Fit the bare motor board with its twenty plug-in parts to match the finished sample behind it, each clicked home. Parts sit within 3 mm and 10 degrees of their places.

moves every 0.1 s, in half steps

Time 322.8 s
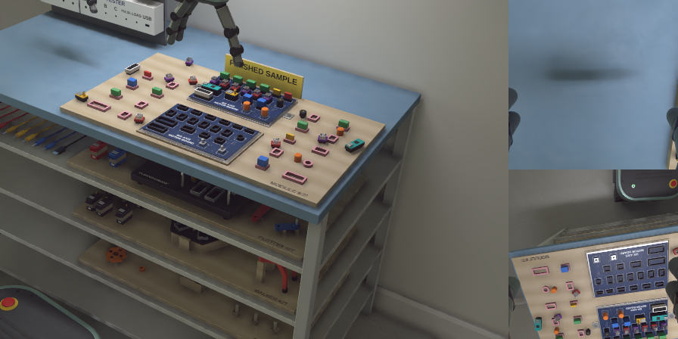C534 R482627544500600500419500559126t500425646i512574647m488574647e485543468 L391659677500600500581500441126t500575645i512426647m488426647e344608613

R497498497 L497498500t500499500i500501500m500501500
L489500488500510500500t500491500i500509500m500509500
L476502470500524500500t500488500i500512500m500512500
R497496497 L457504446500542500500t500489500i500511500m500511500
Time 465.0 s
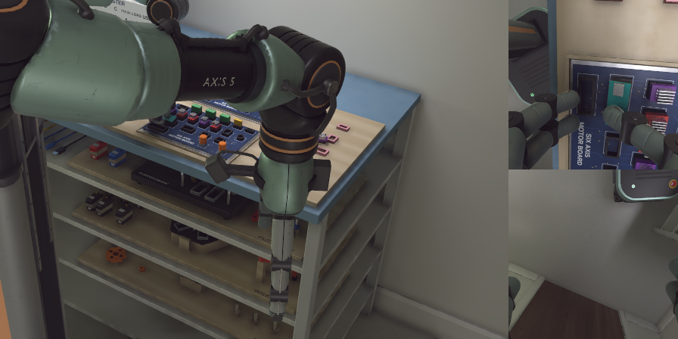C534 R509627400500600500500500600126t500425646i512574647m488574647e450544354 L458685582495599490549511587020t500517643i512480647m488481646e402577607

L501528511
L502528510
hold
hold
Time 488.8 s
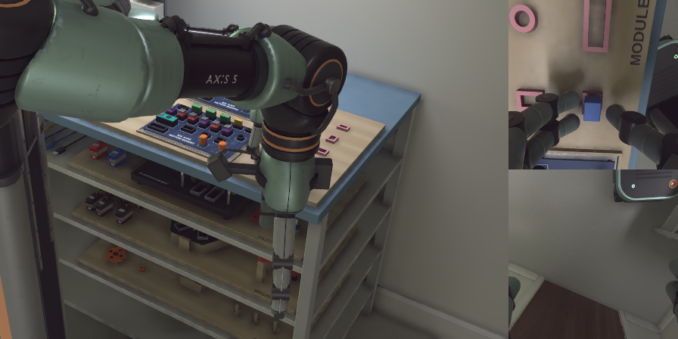C534 R510627400500600500500500600126t500425646i512574647m488574647e450544354 L513688550500600500450500413022t500520645i512480647m488481647e434617551

L499510501
L499504501
hold
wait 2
Lt500495500i500506500m500506500
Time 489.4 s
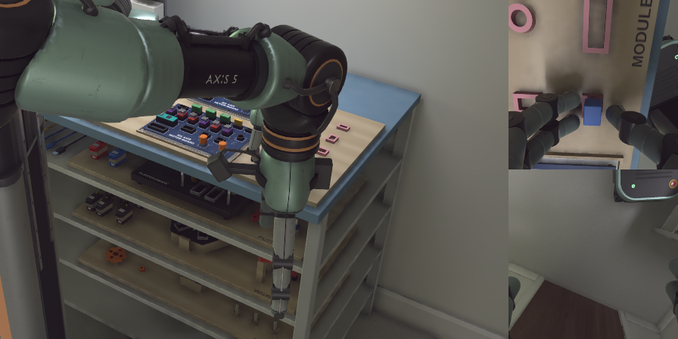C534 R510627400500600500500500600126t500425646i512574647m488574647e450544354 L513689550500600500450500413022t500520645i512481647m488481647e434617551

hold
Lt500495500
Lt500494498i500506498m500506498
L499500504500498500500t500489495i500509496m500509496
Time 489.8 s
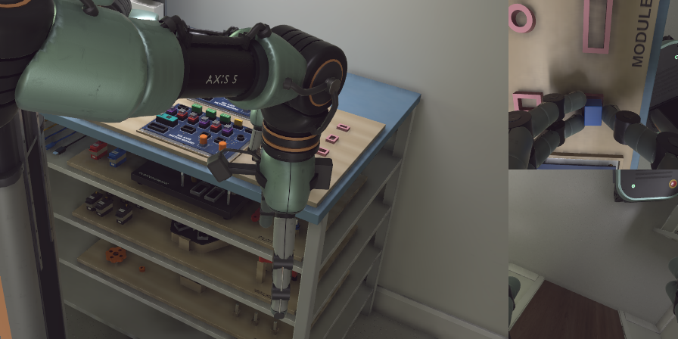C534 R510627400500600500500500600126t500425646i512574647m488574647e450544354 L513689550500600500450500413012t500515645i512486647m488486647e434617551

L499498504
L499492501t500491497i500507498
L499484501t500491497i500507498
L497470500t500492497m500507498
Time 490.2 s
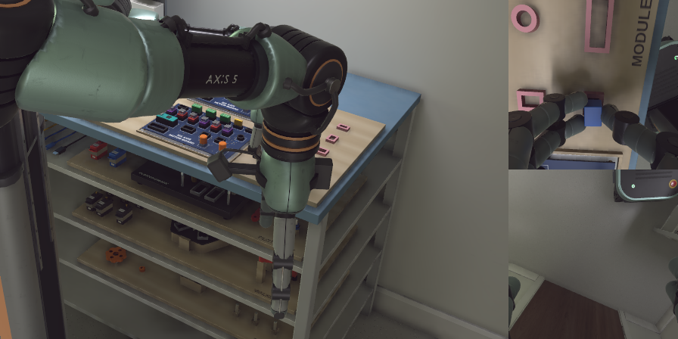C534 R510627400500600500500500600126t500425646i512574647m488574647e450544354 L513687550500600500451500413010t500514645i512487646m488487646e434617551

L495456503t500494498i500505498m500505499
L484452512500502500500
L469460526t500495498
L449472545503500500500i500504498m500504498
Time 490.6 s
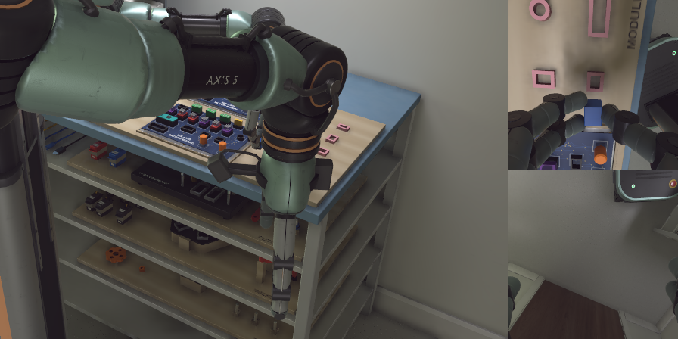C534 R510627400500600500500500600126t500425646i512574647m488574647e450544354 L509679553501600500450500413011t500514645i512487646m488487647e430616553

L432486557t500496499i500503499
L424496564501500499500
L425504562501502499500m500504499
L438510552t500495498
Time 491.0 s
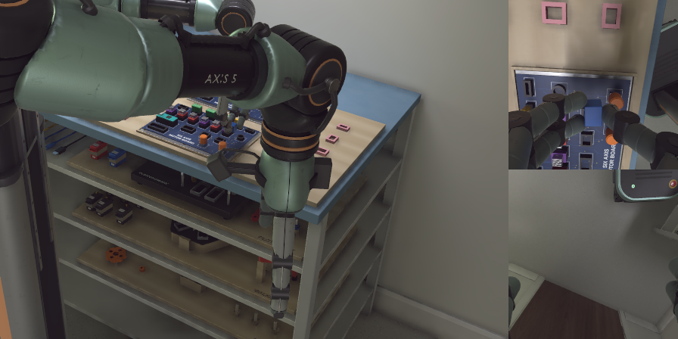C534 R509627401500600500500500600126t500425646i512574647m488574647e450544354 L494678566501600502450503414011t500515645i512486646m488487646e416610570

L458516535501500499500m500503499
L478522518t500496498
L490526508
L499522501
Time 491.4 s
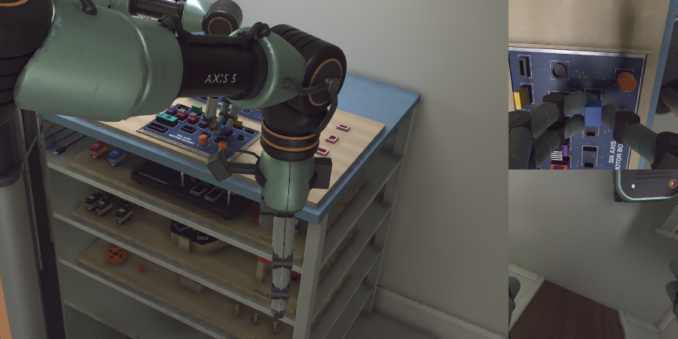C534 R510627401500600500500500600126t500425646i512574647m488574647e450544354 L490683569502600503450503413011t500515645i512486646m488486647e412607576

L500514500m500504499
L499508501t500495499i500504499
Lt500494498
Lm500505498
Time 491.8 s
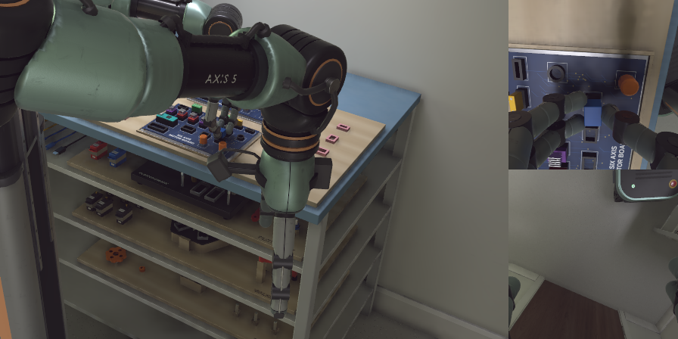C534 R510627401500600500500500600126t500425646i512574647m488574647e450544354 L490685569502600503450503414011t500514645i512486647m488486647e412607575

Lt500495498
Lt500496499m500504499
L500500503499506501500t500497499m500503499
L499502504496510502500i500503499
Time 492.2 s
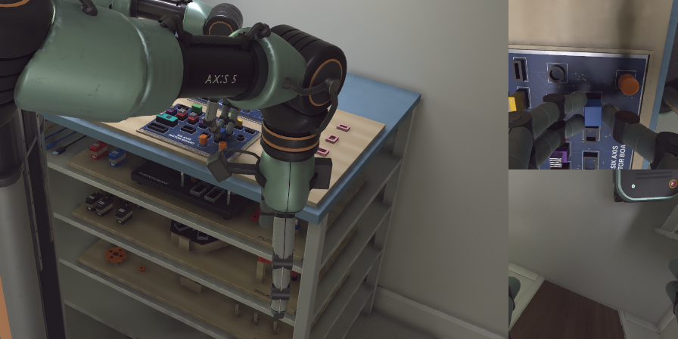C534 R510627400500600500500500600126t500425646i512574647m488574647e450544354 L490685569501600502448502415011t500515645i512486647m488486647e412607575

L499504504496508502500
L497504503
L499504501t500497499i500502499m500502499
L497506500
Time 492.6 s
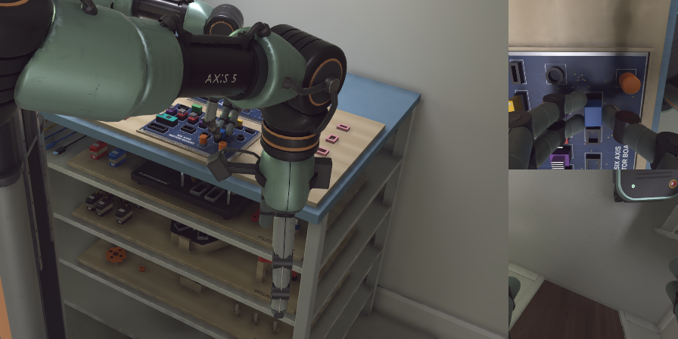C534 R510627401500600500500500600126t500425646i512574647m488574647e450544354 L490686569501600501446501416011t500515645i512486647m488487647e413607576

L497510500
L499514501t500496498i500503499m500503499
Lt500495498i500504499m500504499
hold
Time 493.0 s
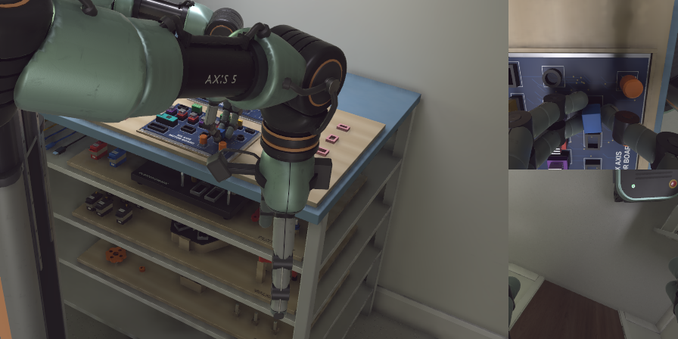C534 R510627400500600500500500600126t500425646i512574647m488574647e450544354 L490687569501600501446501416010t500514645i512487646m488487646e413608575

Lt500494498i500504499m500506499
Lt500493497i500505498m500506498
Li500504499
L499498501t500494498m500505498
L499496501i500503499
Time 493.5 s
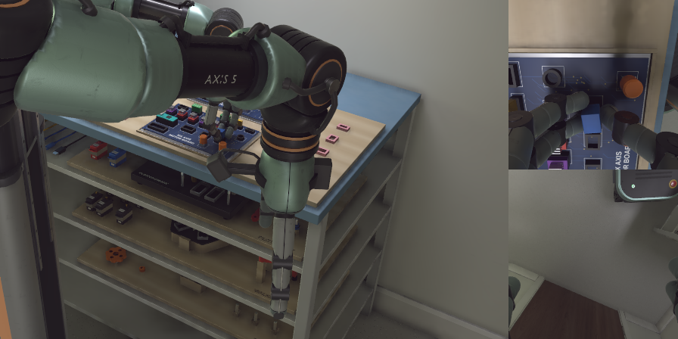C534 R509627400500600500500500600126t500425646i512574647m488574647e450544354 L490687569501600501446501416008t500513644i512488646m488487646e413608575

L499492501t500496499i500502500
L499492501t500497499i500499500m500504499
L499494501t500498499m500503499
Lm500502499
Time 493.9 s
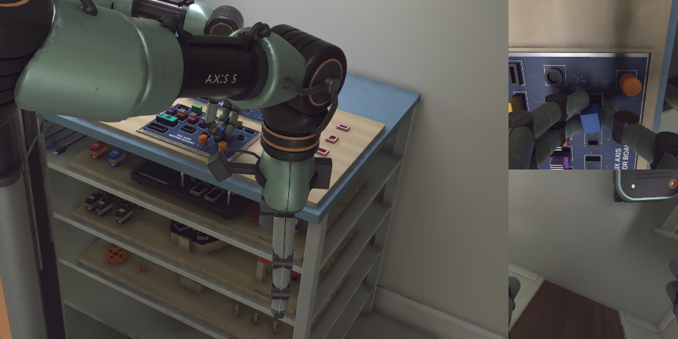C534 R510627401500600500500500600126t500425646i512574647m488574647e450544354 L490686569501600501446501416009t500513645i512488646m488487647e413607576

Lt500499500m500503499
hold
L499498501500502500500t500497499i500501500m500504498
L499500499504506504500m500504499
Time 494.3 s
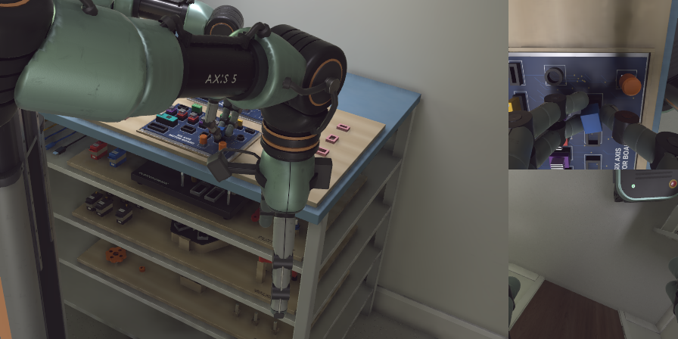C534 R510627401500600500500500600126t500425646i512574647m488574647e450544354 L490686569501600501445501416009t500514645i512488646m488487647e413607576

L500500497507512507500
L500502497512516508500
L499502499512518508500t500498500
L500502497510518509500
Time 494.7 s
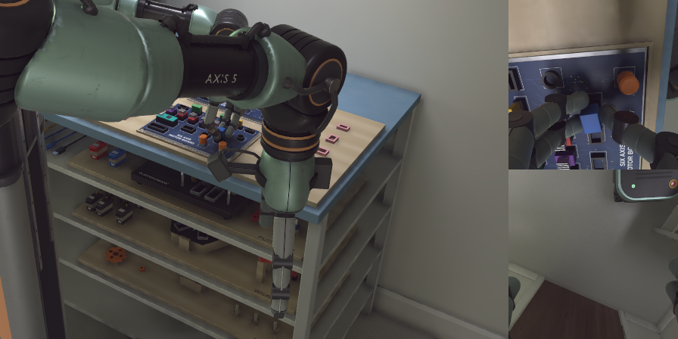C534 R510627400500600500500500600126t500425646i512574647m488574647e450544354 L490686569496600507437503422009t500513645i512488646m488487647e415610569

L500502497509516508500
L500502500507510504500t500498499i500499500m500503499
L497504503m500502499
L496506502t500499499
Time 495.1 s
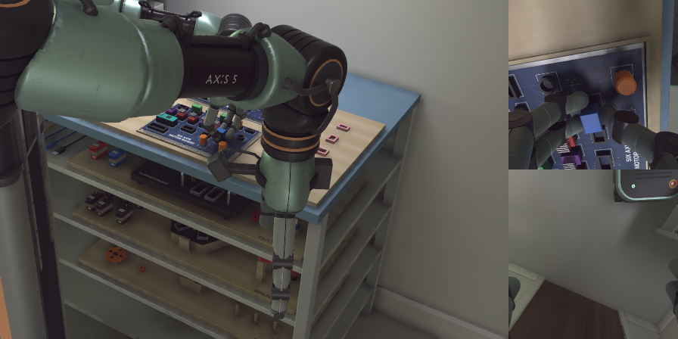C534 R510627400500600500500500600126t500425646i512574647m488574647e450544354 L490687568493599513431505428009t500514645i512488646m488487647e417612565

L496508502
L497512503
L499512501t500498499i500501500m500503499
L499508501t500497499i500502500m500504499
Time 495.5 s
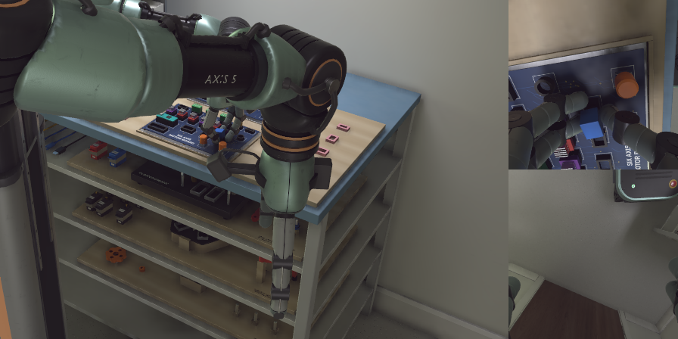C534 R509627400500600500500500600126t500425646i512574647m488574647e450544354 L490688569493599513431505428009t500514645i512487646m488487646e417612564

Lt500495499i500503500m500504499
Lt500494498i500503499m500505498
Lt500493498i500504499
L497508503t500493497m500506498
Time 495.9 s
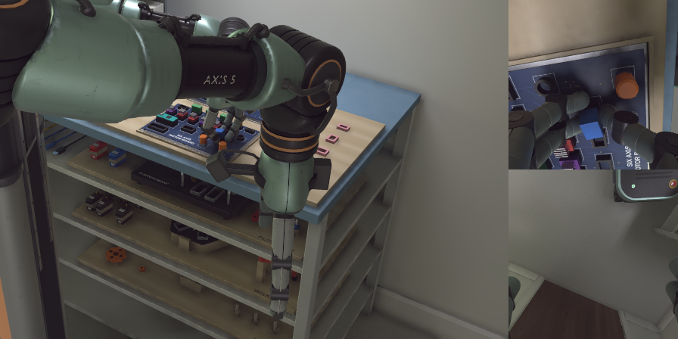C534 R509627400500600500500500600126t500425646i512574647m488574647e450544354 L490689569494599514431505428008t500513645i512488646m488488646e417612564

L497512503t500488495i500507497m500510497
L497518503t500485493i500509496m500512495
L497524503
L497526503i500509496
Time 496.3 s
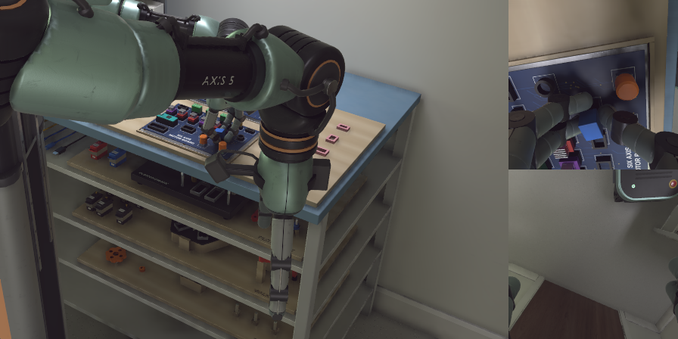C534 R509627400500600500500500600126t500425646i512574647m488574647e450544354 L490689569495599514431507428005t500512644i512492645m488488645e417612563

L497526503t500485493i500509497m500513496
Lt500483492i500510496m500514495
Li500510496m500515495
hold
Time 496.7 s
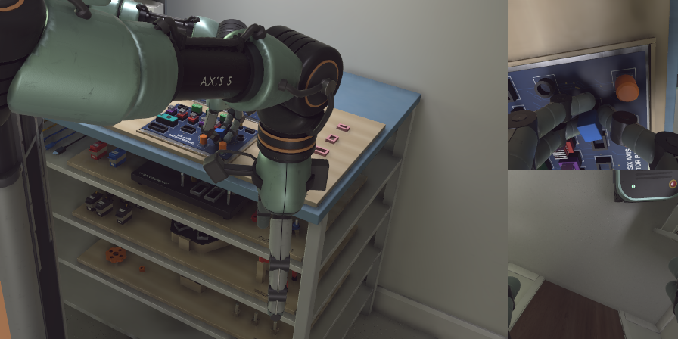C534 R509627400500600500500500600126t500425646i512574647m488574647e450544354 L490689568495599515431508428003t500511644i512493644m488488645e417612563

L497512503
L497502503i500508497m500514495
L497500503t500485493
Lt500487494i500507497m500514495
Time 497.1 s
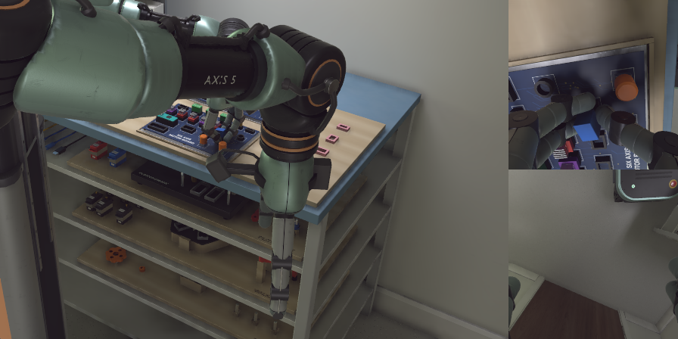C534 R509627400500600500500500600126t500425646i512574647m488574647e450544354 L490689568494599514431506427003t500510644i512494644m488487646e417612563

Lt500489495i500506497m500513495
Lt500490496i500504498m500512496
L497502503t500492497i500503498m500511496
L497498503t500493497m500510496
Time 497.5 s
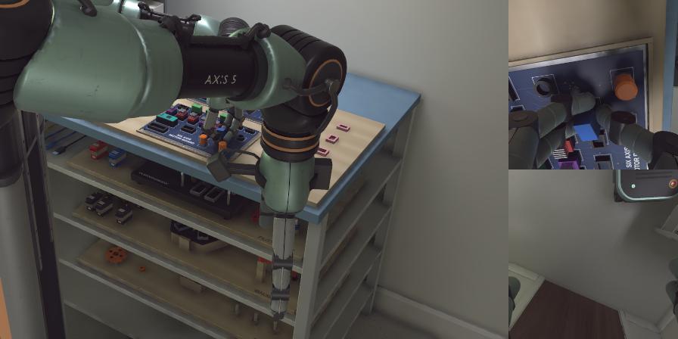C534 R510627400500600500500500600126t500425646i512574647m488574647e450544354 L490689568494599513431505428003t500510644i512493645m488487647e417612564

L499492501500500500500t500494497i500502498
L499486501t500494498i500502499m500511496
L499482501t500496499i500499501m500510497
L499486501t500498499m500508497
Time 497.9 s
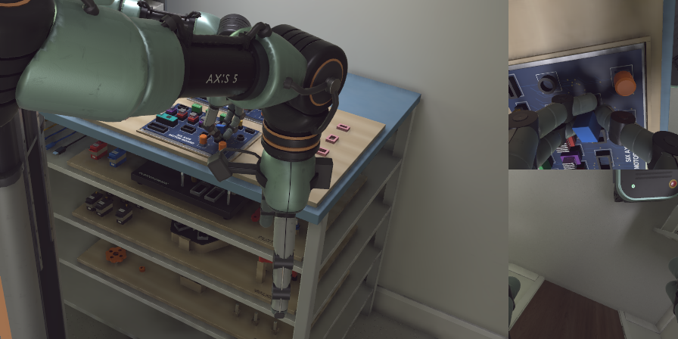C534 R510627401500600500500500600126t500425646i512574647m488574647e450544354 L490686568494599514431506428002t500510644i512495643m488487647e416612564

Lt500497499i500498501
Lt500498499m500507498
Lm500506498
Li500499501
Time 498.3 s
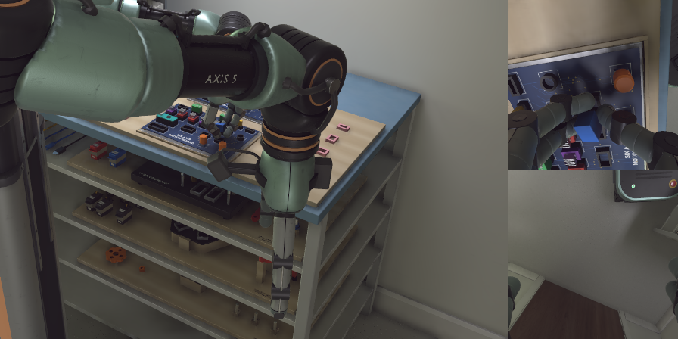C534 R510627401500600500500500600126t500425646i512574647m488574647e450544354 L490686568494599513431505428004t500511644i512493644m488487647e416612564

hold
L499494501
L499484501
L508478500503500500500
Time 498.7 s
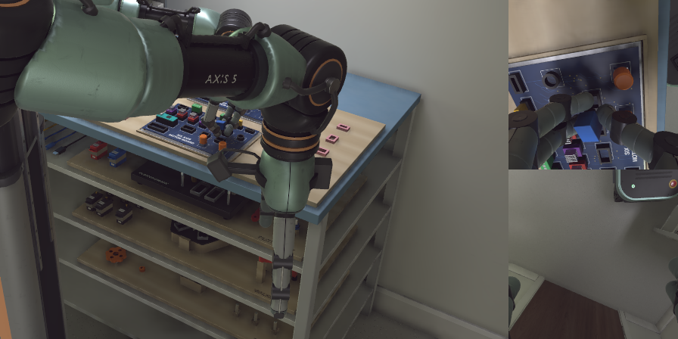C534 R510627400500600500500500600126t500425646i512574647m488574647e450544354 L490684568494599514431506428005t500511644i512492645m488487647e416611564

L528478496508500500500
L556484494517500499500
L582494490524500500500
L587504490527500500500
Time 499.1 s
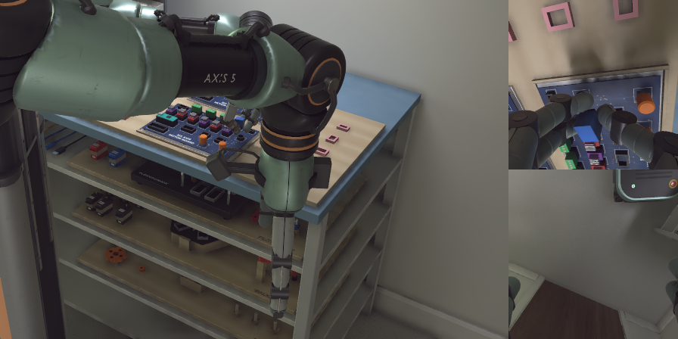C534 R509627401500600500500500600126t500425646i512574647m488574647e450544354 L503681567494596526431515429005t500511644i512492645m488487647e425615555

L574516489521500500500
L545526495514500499500
L518534500
L500534503
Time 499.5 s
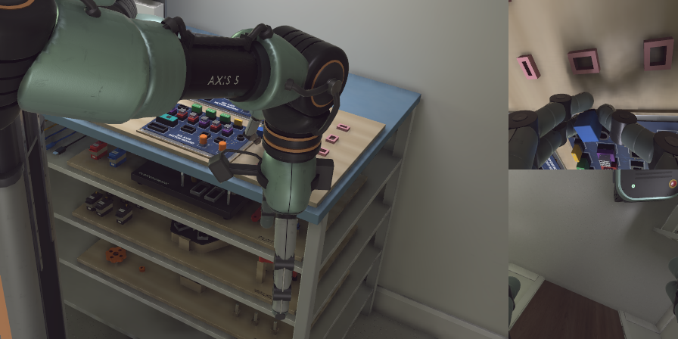C534 R510627400500600500500500600126t500425646i512574647m488574647e450544354 L512687566493594534431521430005t500511644i512492645m488487647e437617547

L496526502
L499516501
L500508500
hold
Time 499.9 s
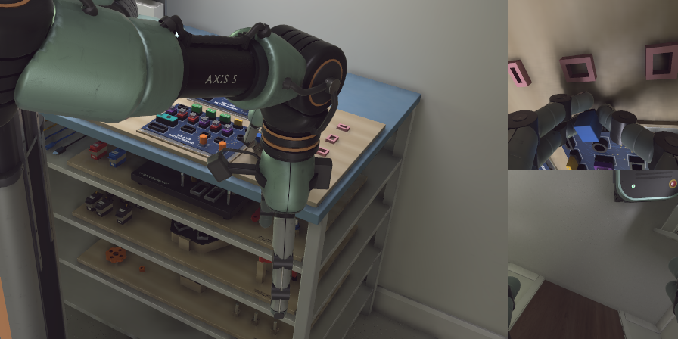C534 R510627400500600500500500600126t500425646i512574647m488574647e450544354 L512690566494594534431521430005t500511644i512492645m488487647e438617547

L499502501
hold
hold
hold
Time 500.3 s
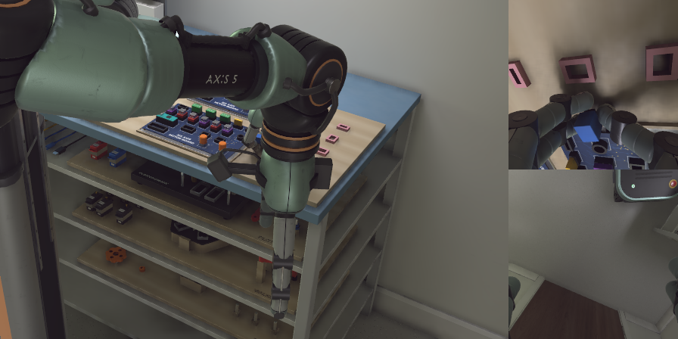C534 R510627401500600500500500600126t500425646i512574647m488574647e450544354 L511691566494594534431521430005t500511644i512492645m488487647e438617547

L499498501t500499500m500503499
Lt500499500m500501500
Lt500502500i500498500m500498500
Lt500503500i500497500m500497500
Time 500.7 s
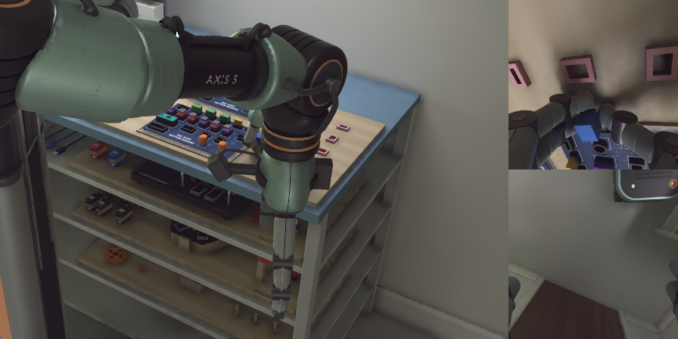C534 R510627400500600500500500600126t500425646i512574647m488574647e450544354 L511690566494594534431521430007t500513645i512491645m488486647e438617547

Lt500504500i500495500m500496500
Lt500505500i500493501m500496500
Lt500505501i500493501
hold
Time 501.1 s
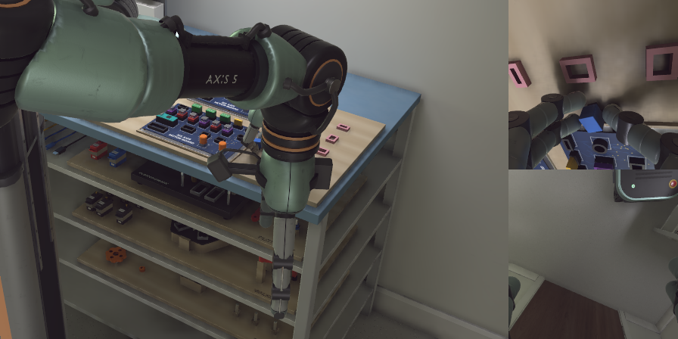C534 R510627400500600500500500600126t500425646i512574647m488574647e450544354 L511690566494594534431521430017t500517645i512485646m488482647e438617547

Li500497501
Li500498500
L497496500t500503500
L497488500t500503501i500499500
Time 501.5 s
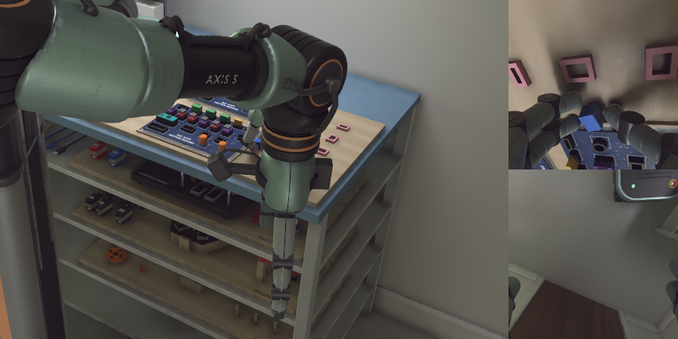C534 R510627400500600500500500600126t500425646i512574647m488574647e450544354 L511690566494594534431521430020t500519645i512482646m488482647e438617547

L497476503
L499464504t500500501
L497468503t500499499
L497482500t500499499
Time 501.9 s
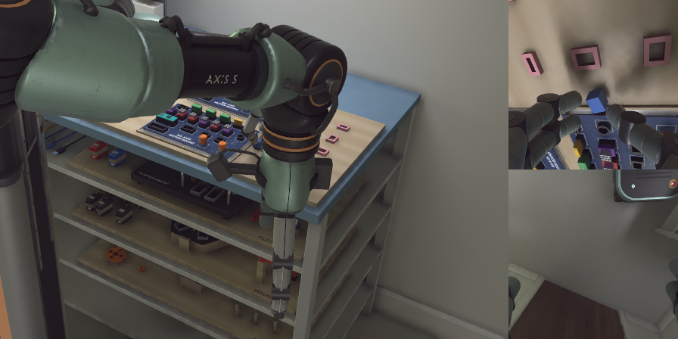C534 R510627400500600500500500600126t500425646i512574647m488574647e450544354 L511684566494594534431521430021t500520646i512482646m488482647e436617547

hold
hold
hold
L499498504493492499500t500502500i500498500m500499499
L497496506487480496500
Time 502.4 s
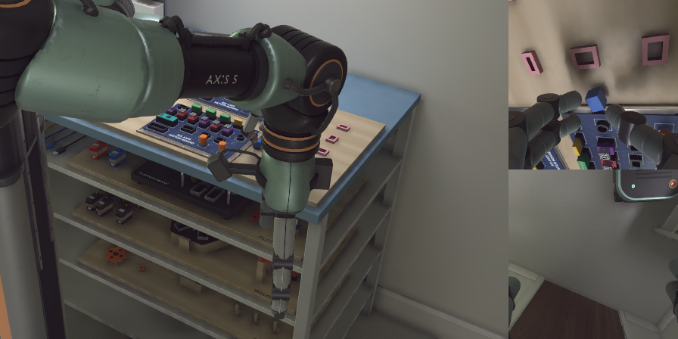C534 R510627400500600500500500600126t500425646i512574647m488574647e450544354 L511684566493594533433520429021t500520645i512482647m488482647e436617547

L498494509477466493500
L496496510471458490500m500499500
L494498513468454488500
L495500512470454486500
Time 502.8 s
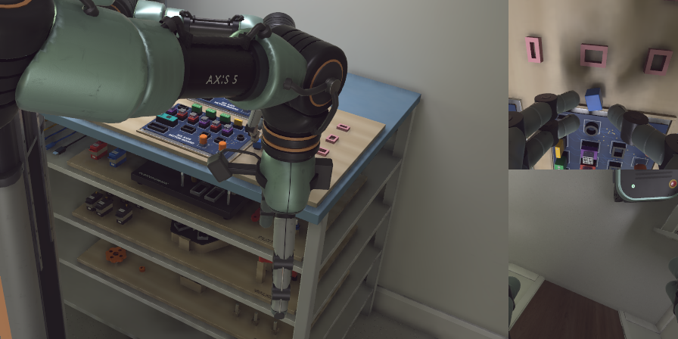C534 R510627401500600500500500600126t500425646i512574647m488574647e450544354 L511683567494599514456509411024t500521645i512480647m488481646e435617561

L495504509477462487500
L497506506484472488500
L497506503490486493500
hold
